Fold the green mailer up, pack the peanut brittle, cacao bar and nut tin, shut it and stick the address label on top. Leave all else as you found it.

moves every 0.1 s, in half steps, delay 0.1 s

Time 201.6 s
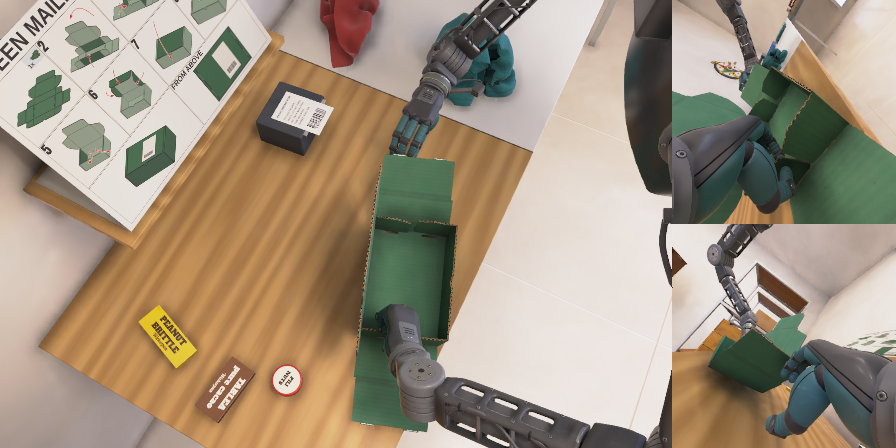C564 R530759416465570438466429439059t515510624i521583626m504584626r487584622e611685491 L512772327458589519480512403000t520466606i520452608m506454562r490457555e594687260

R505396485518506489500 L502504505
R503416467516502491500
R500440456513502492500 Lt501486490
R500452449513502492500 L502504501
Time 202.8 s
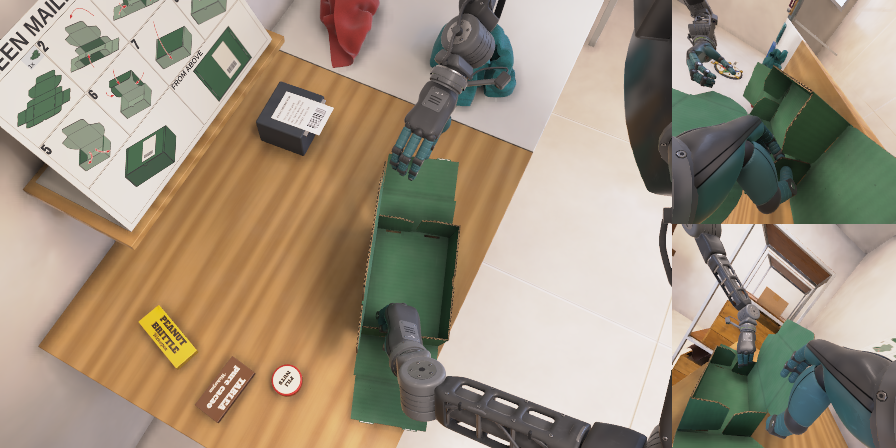C564 R529731389477590464452457424059t515510624i521583626m504584626r487584622e581661502 L512772327458589519480512403000t520466606i520452608m506454561r490457555e594687260

R487512458502500501500 L501508498
R494504485
R500500500500500500500
hold
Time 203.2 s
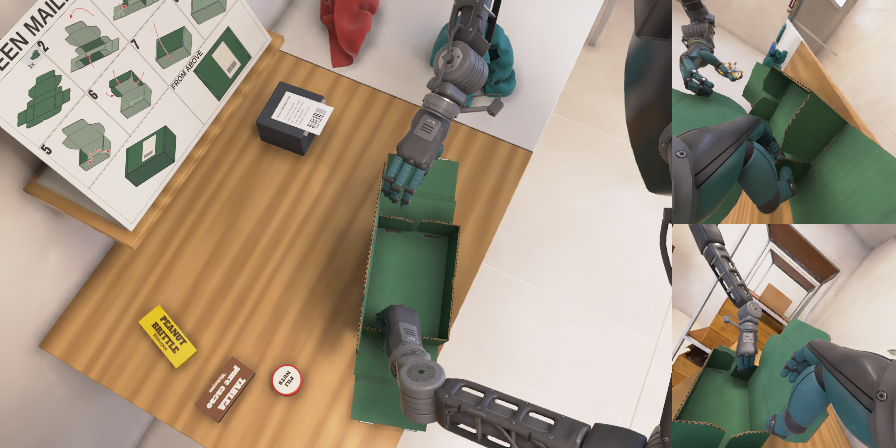C564 R525734380477591465452458423059t515510624i521583626m504584626r487584622e574666495 L512773326458589520480512403000t520466606i520452608m506454561r490457555e594687260

hold
L500510500494500498500
L500510500489500501500
L502510501485500501500t502486490i504515487
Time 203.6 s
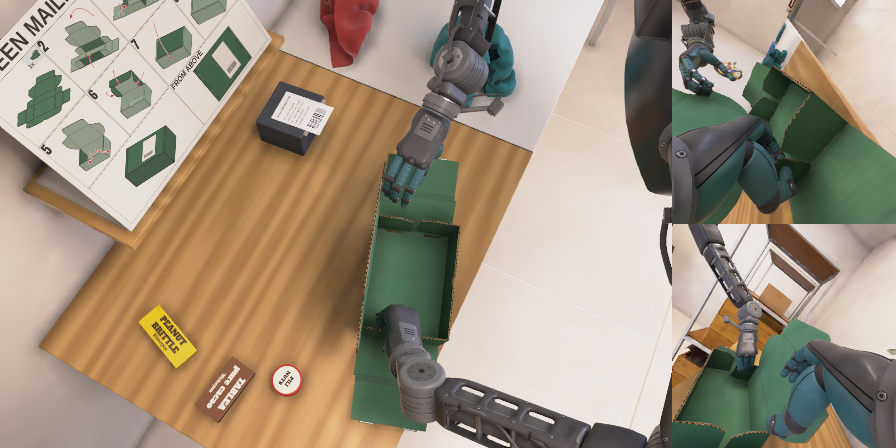C564 R526734380477591464451458423059t515510624i521583626m504584626r487584622e574666495 L512773326458589518480511403000t520466606i520452608m506454561r490457555e593687260

R499500497 L500508500483498501500e485492489
R490500486500502500500 L501508498483498501500
R482500477500506500500 L501508496487500502500
R474500485 L501506496491500501500
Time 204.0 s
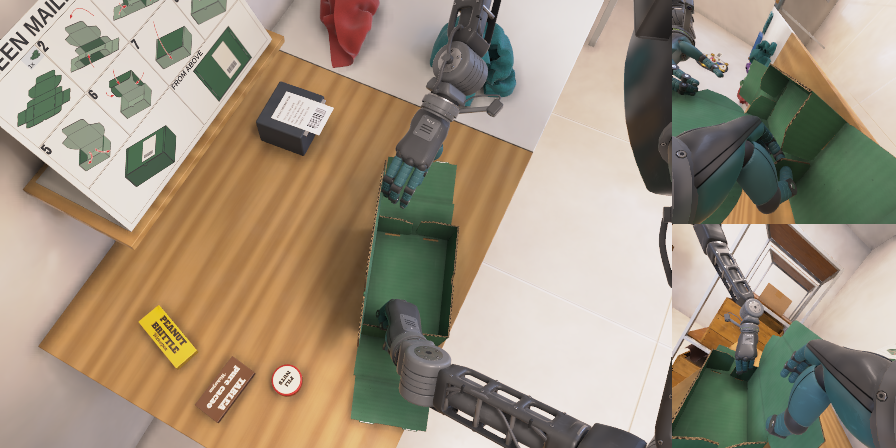C564 R525734379477591465451458424059t515510624i521583626m504584626r487584622e573666494 L512773326456590508480499402000t520465606i520452608m507455561r490457555e591685257

R472502497
R471502505
R473502505
R473502505
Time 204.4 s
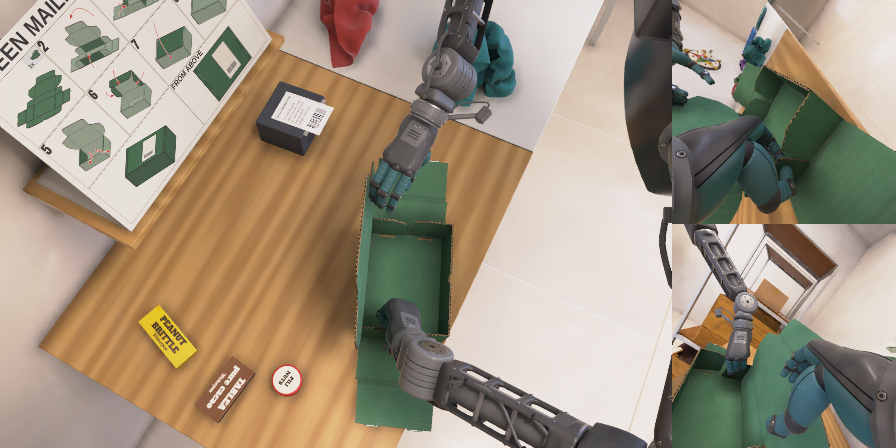C564 R519734377477591465449458425059t515510624i521583626m504584626r487584622e570667491 L512773326456589504480495402000t521465606i520452608m507455561r490457555e591685257

R473504505
R475506504r500501500
R477506505
R484504503
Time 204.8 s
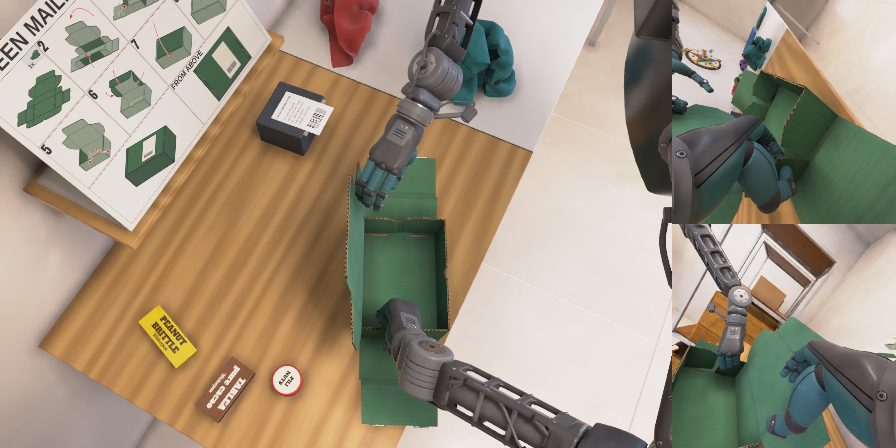C564 R514735378476591465449458425059t515510624i521583626m504584626r487584622e567666490 L512773326456589504480495402000t521465606i520452608m507455562r490457555e591685257

hold
hold
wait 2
R504500499
R520498498
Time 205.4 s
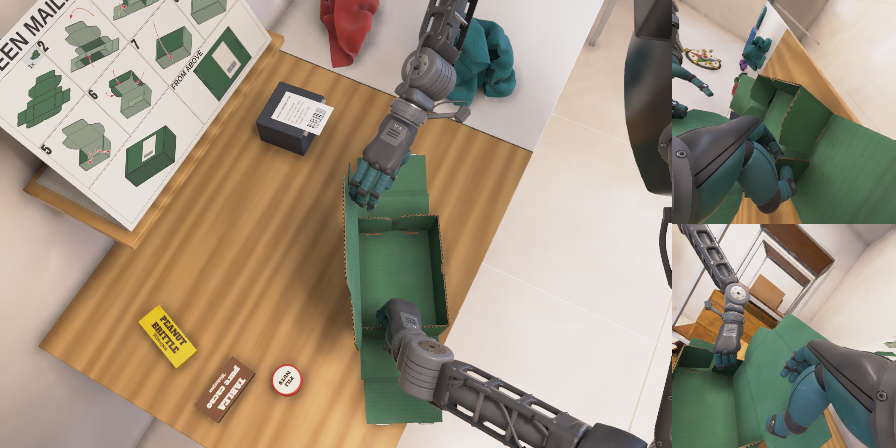C564 R511735379476591465450458425059t515510624i521583626m504584626r488584622e567665490 L512773326456589504480495402000t521465606i520452608m507455562r490457555e591685257

R537496498
R545494498
R547494499
R547494499 L500506500501500498500
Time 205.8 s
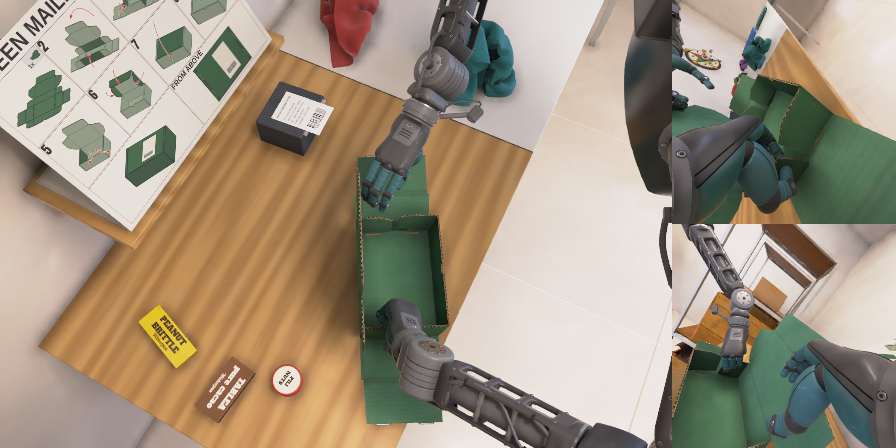C564 R516735378476591465449458425059t515510624i521583626m504584626r487584622e570667492 L512773326456589504480495402000t521465606i520452608m507455562r490457555e591685257

R543494498e518504510
R526496498e509500505
Re502500501
hold
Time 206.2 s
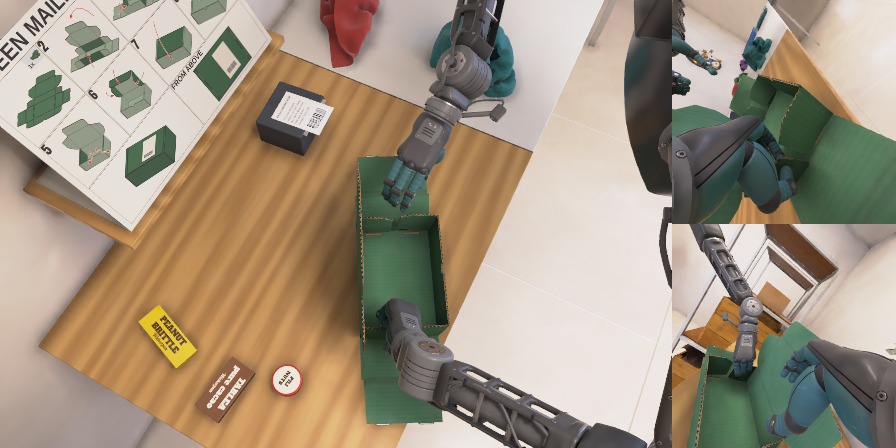C564 R526733378476591465449458425059t515510624i521583626m504584626r487584622e574668494 L512773326456590505480495402000t521465606i520452608m507455561r490457555e591685257

Lt502485490i504515489
R499500508
R491502544492498504500
R484506583487494506500
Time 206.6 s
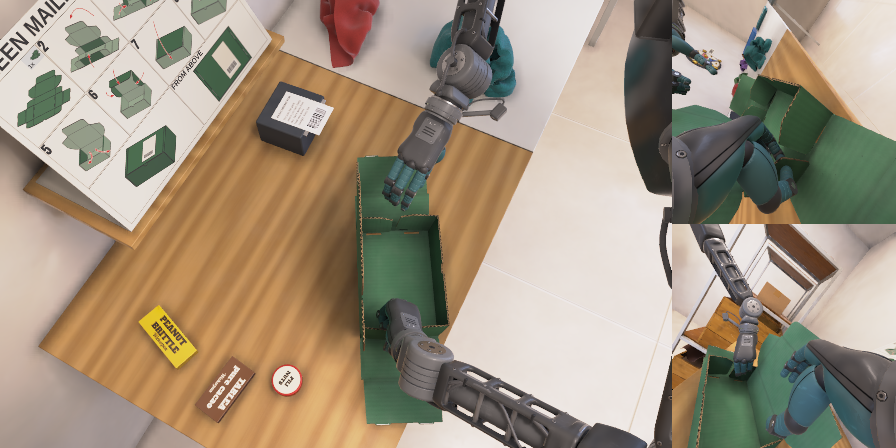C564 R526733379476590464450457425059t515510624i521583626m504584626r487584622e574667494 L512773326456590505480495402000t521465606i520452608m507455562r490457555e591685257

R483510606487492508500r500499500
R478510609487492508500
R481516605485494507500
R482522602485496507500
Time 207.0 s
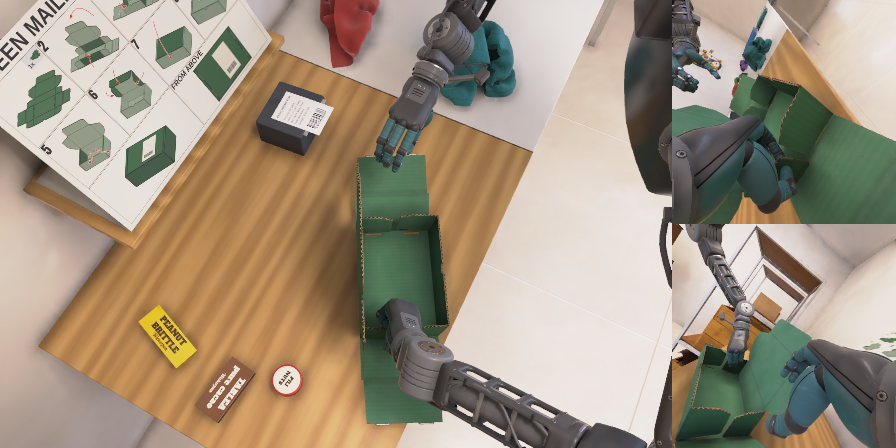C564 R522735400473585454457447427059t515510624i521583626m504584626r487584622e591667502 L512773326456590505480495402000t521465606i520452608m507455562r490457555e591685257

R486540590485498507500 L501504498
R487556576484500509500 L501502498
R492570561484502509500 L501500498
R495576551485504507500 L500500500
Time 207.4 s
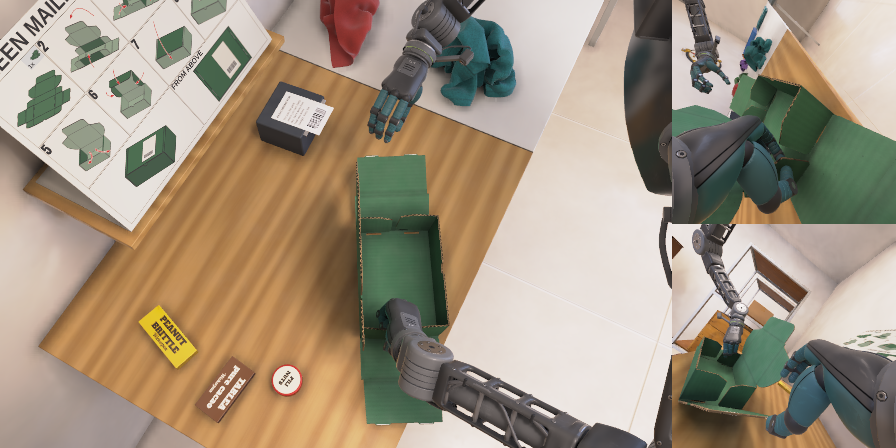C564 R519744419468577445462436433059t515510624i521583626m504584626r487584622e603672502 L512773326456590505480495402000t521465606i520452608m507455562r490457555e591685257

R498574531487504506500 L500500500
R501570511489502507500 L500498500
R503566492492500506500
R503558486492500506500
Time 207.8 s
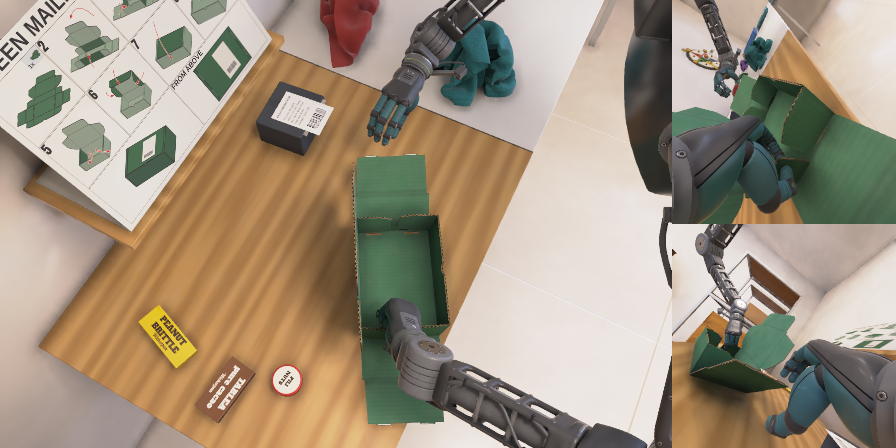C564 R519759424463569438464428440059t515510624i521583626m504584626r487584622e604683493 L512772326456590505480495402000t521465606i520452608m507455562r490457555e591685257

R504536489 L500502500
hold
hold
hold
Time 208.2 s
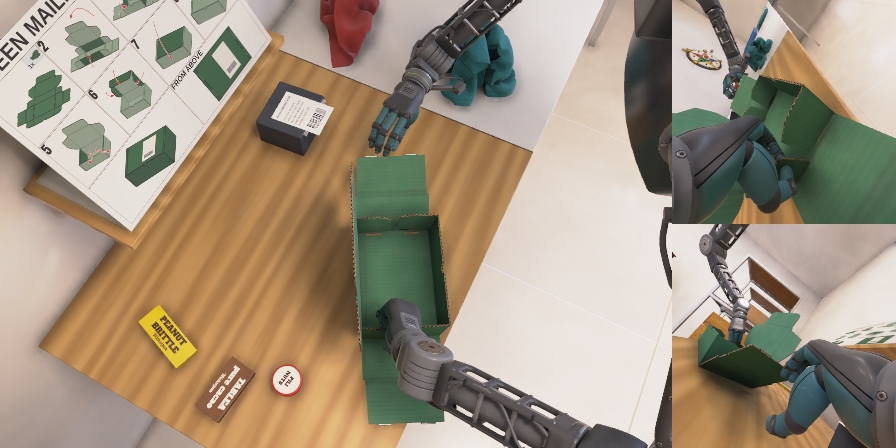C564 R519765422461567436466426443059t515510624i521583626m504584626r487584622e602689486 L512772326456590505480495402000t521465606i520452608m507455562r490457555e591684257

hold
hold
R496498486498496499500
R493498472497492501500
R491496465497490501500
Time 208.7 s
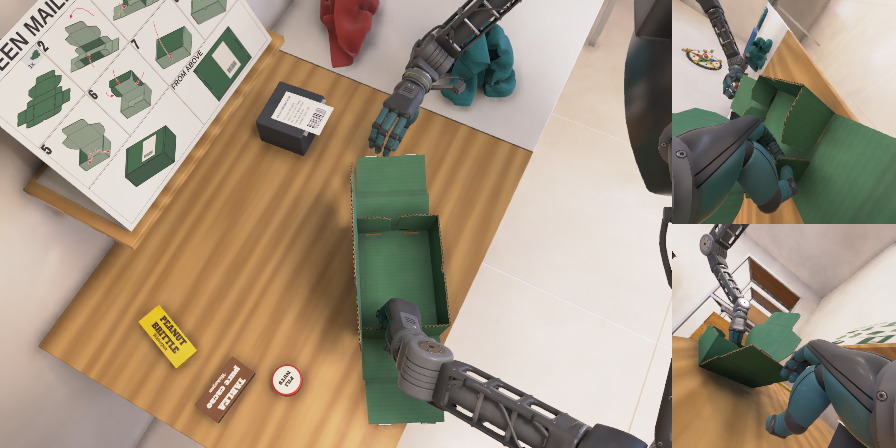C564 R519765421462567436466426443059t515510624i521583626m504584626r487584622e601689486 L512772326456590505480495402000t521465606i520452608m507455562r490457555e591684257

R492494468499490502500
R495488471500486500500
R495480471498482499500
R493472470497480501500
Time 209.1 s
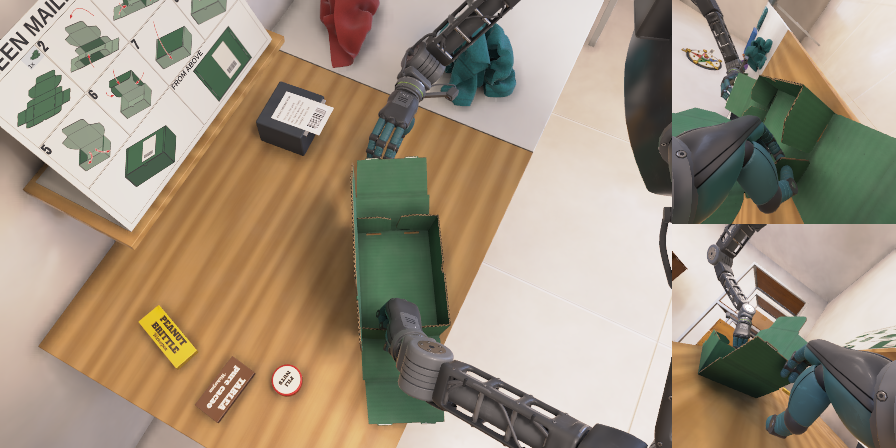C564 R517764414467566432472425441059t515510624i521583626m504583626r487584622e596690483 L512772326456590504480495402000t521465606i520452608m507455562r490457555e591684257

R494472468497480501500
R497476465497478501500
R497480465498480499500
R497480465498480499500
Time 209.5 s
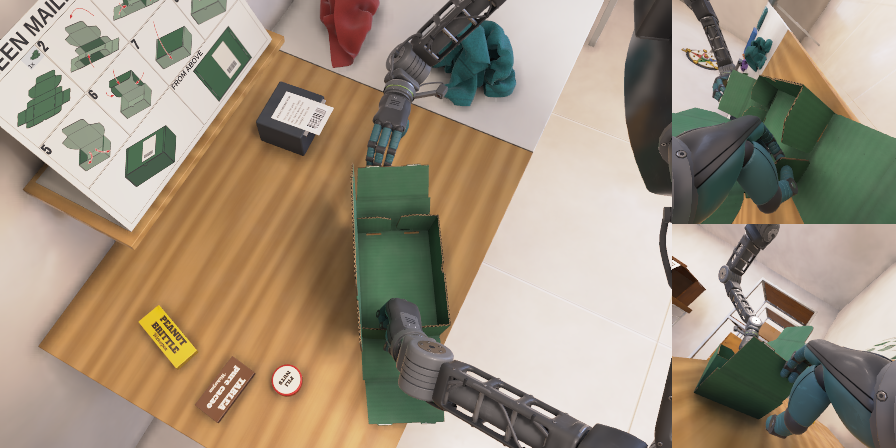C564 R516758407477564427482423439059t515510624i521583626m504583626r487584622e590688482 L512772326456590505480495402000t521465606i520452608m507455562r490457555e591684257

R499482466497482501500
R498488468497484501500
R500492470498486499500
R499492472498488499500
